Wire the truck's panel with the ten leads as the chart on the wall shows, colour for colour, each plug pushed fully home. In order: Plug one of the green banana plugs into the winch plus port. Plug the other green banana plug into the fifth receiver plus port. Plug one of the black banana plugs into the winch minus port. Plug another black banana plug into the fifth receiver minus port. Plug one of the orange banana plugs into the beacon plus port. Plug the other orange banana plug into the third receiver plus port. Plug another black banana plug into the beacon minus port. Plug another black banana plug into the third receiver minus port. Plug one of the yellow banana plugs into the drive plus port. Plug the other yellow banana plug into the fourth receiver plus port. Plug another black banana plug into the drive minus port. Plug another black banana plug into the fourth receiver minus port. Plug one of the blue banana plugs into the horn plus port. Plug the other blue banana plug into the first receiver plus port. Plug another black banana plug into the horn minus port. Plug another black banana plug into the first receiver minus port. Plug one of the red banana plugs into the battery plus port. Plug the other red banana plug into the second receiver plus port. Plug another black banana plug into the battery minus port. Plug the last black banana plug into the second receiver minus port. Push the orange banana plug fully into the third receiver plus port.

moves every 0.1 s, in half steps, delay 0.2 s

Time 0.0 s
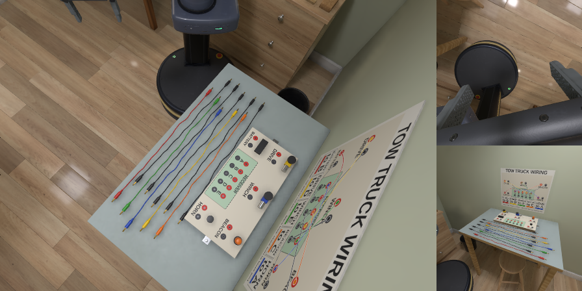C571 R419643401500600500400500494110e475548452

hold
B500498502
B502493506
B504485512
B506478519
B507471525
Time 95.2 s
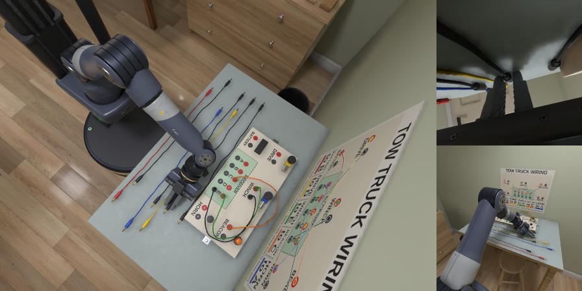C571 R472703260450556434579499439013e453612338

hold
hold
hold
hold
hold
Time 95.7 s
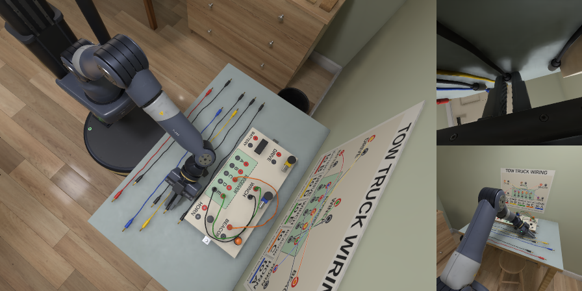C571 R472703260450556434579499439010e453612338

R498480500
R493462493500500498500
R474456470501504492500
R456462443504508488500
R441474421504510484500
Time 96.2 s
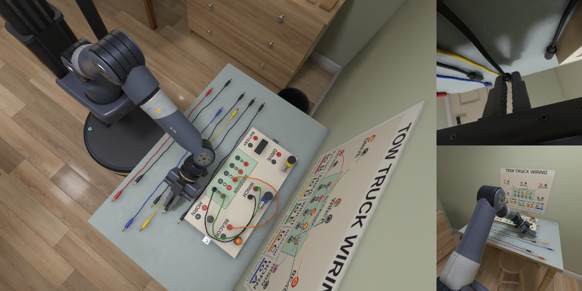C571 R471697258450557435579499439010e452610339

R432488409505510482500
R425494404505510482500
R433492407505512482500
R455474419505516477500
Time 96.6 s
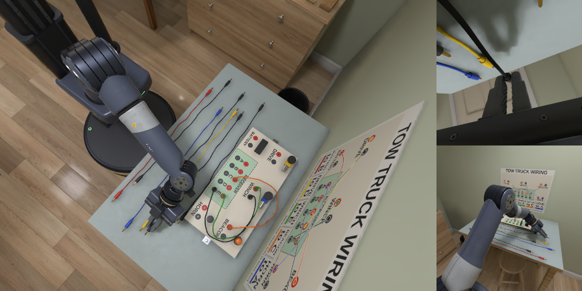C571 R458693240453565441573492432010e442608332

R489454440506518471500
R530436474507520467500
R566430502509520465500
R585438516510524461500
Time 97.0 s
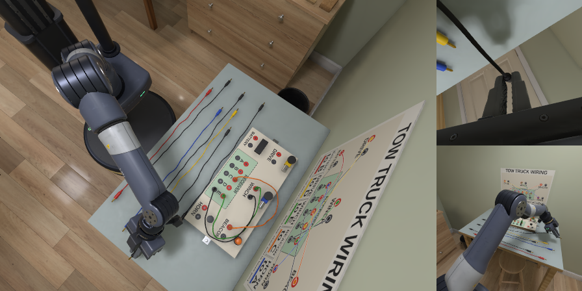C571 R451686225459576450562482423010e435611323

R587456517512526457500
R583474516513528455500
R579486515513528455500
R579492515513528453500
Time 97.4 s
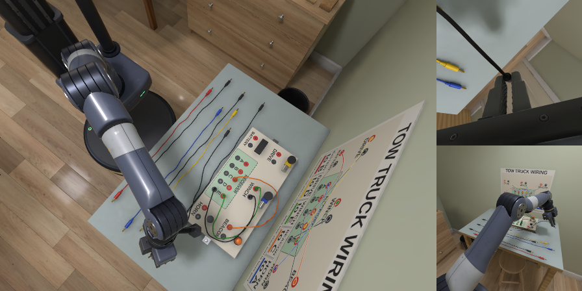C571 R469675227476590462540474412010e438615321

R577496515513530453500
R575498515513530453500
R575500515513528453500
R575498515513528453500
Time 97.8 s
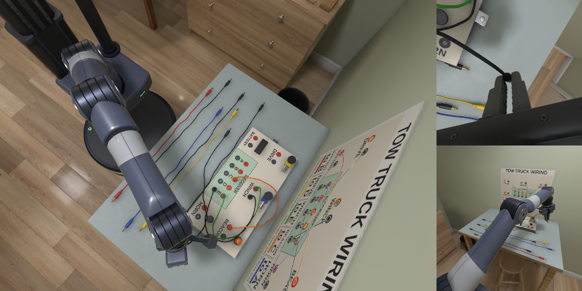C571 R486673230501596473510473404010e440621318

R575498515513530453500
R575498515513530453500
R575504515513528455500
R569522512510526459500
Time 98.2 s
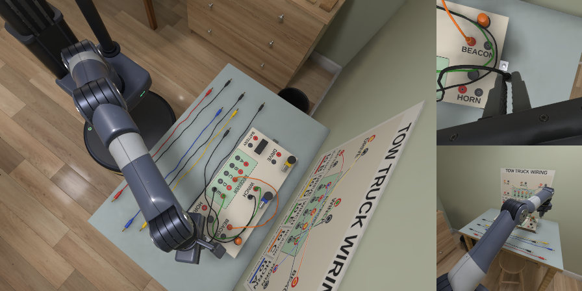C571 R503673233530593479481484403010e441622317

R557542508509522465500
R534560505505514479500
R512570502
R500560500500502498500
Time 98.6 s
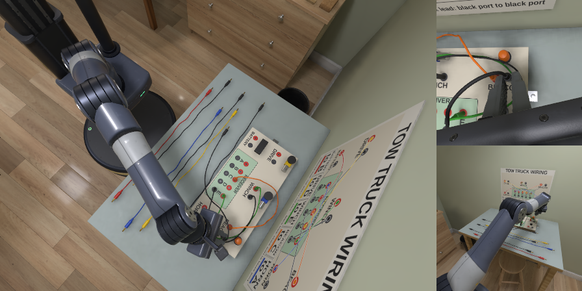C571 R517679235551584479463499407010e441621318

R498538502
R496520501
hold
hold
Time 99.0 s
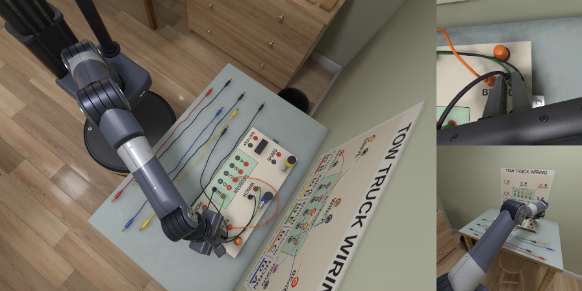C571 R518690235552583478461500408010e442623317

hold
hold
hold
hold
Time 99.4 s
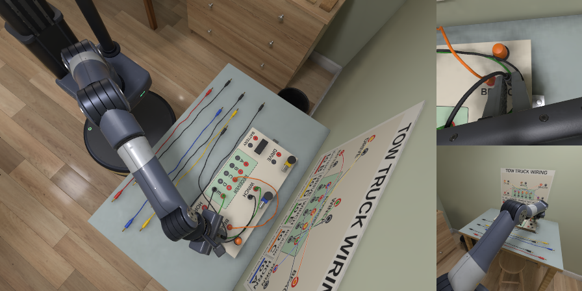C571 R518691235552583478461500408010e442623317

hold
R498500498
R497502492
R496502485
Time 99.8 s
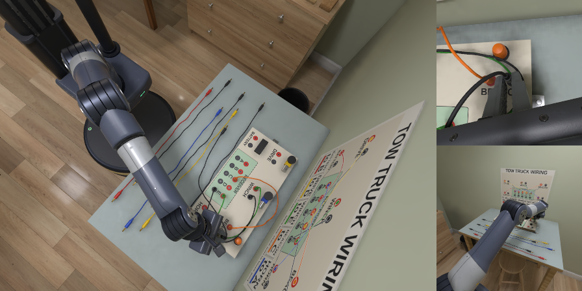C571 R518691235552583478461500408010e442624317

R494500483500498500500
hold
R499496504
R502494514
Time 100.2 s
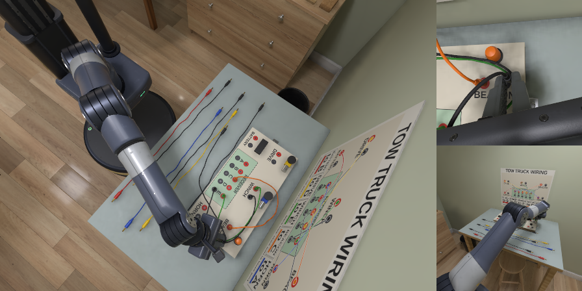C571 R517691232552583479462500407010e442627315

R503496519
R502498514
R501496510
R499496506
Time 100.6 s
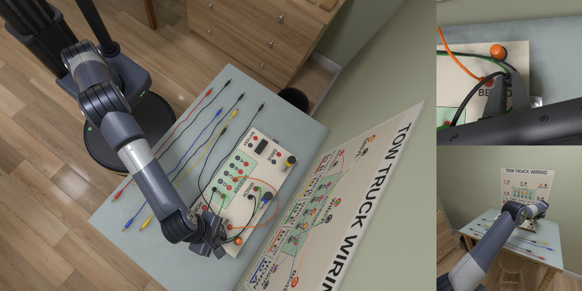C571 R518691234552583479462500407010e442625316

hold
hold
hold
hold
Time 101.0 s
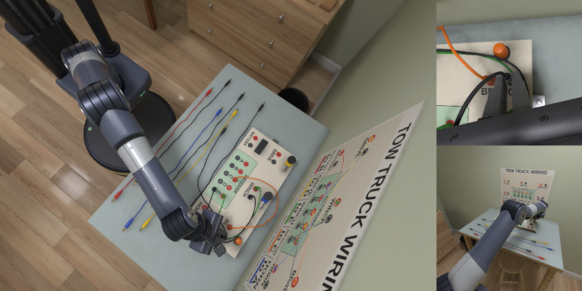C571 R518691235552583479462500407010e442624317

R498500502
R498504502
R498504502
R498506500
R498504500
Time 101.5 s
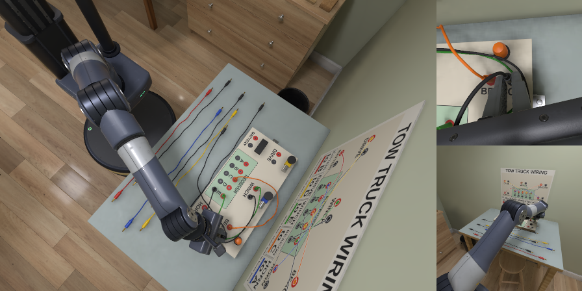C571 R518691235552583479462500407010e442624317

R498506500
R498508502
R498510502
R498514502500500502500
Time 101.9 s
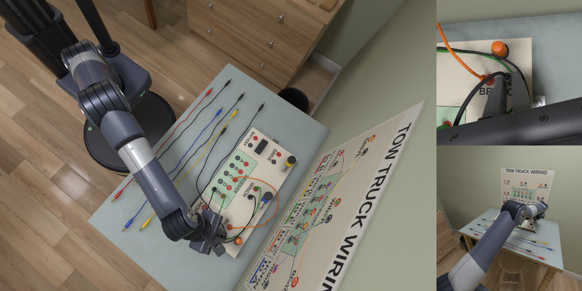C571 R518693235552583479462500407010e442624316

R498518502
R498518502501500504500
R498520502
R498524502503500505500
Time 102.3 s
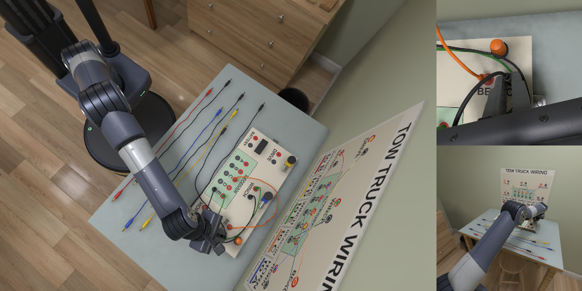C571 R518694235552583479462500407010e442625316

R498528502
R498528502
R496522501501500504500
R498520502
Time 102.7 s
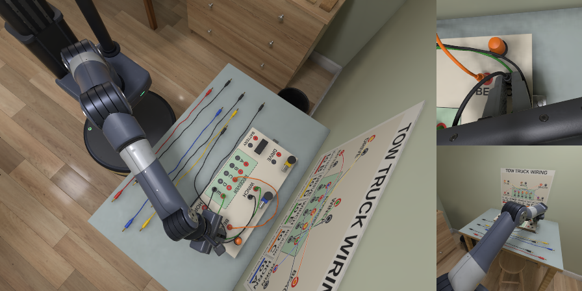C571 R518696235551583479462500407010e443626316

R498512502
R498504502502500502500
R498500502500500500500
R498496502
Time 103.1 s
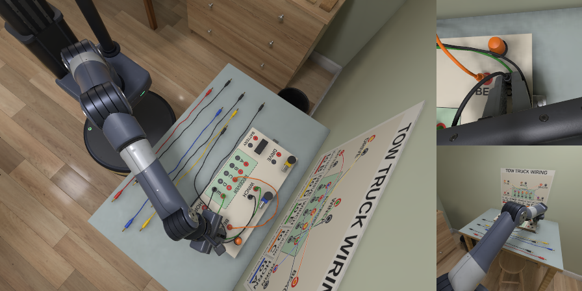C571 R518696235551583479463500407010e443626316

hold
hold
hold
R498498502500500500511
hold
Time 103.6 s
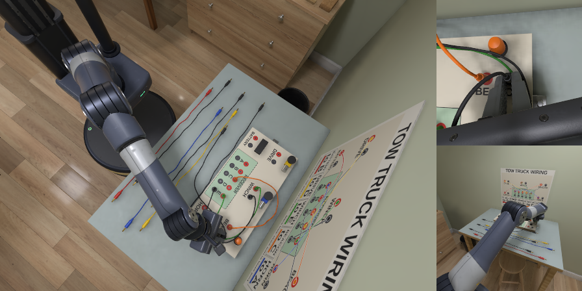C571 R518696235551583479463500407010e443625316

R498500502
hold
R498496502
R491482505
R483464508502502500500
